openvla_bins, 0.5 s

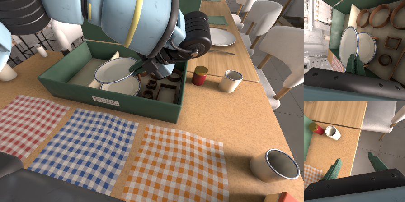R 469 -67 304, -8 25 96, 98 -14 12, 81. L -58 -103 419, -71 19 68, 62 61 49, 4. Base. Head 14 50. Camera 389, 0 -64 -77

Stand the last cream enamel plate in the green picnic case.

128 128 128 128 128 128 188 128 132 132 128 128 128 0 128 128 128 128 128
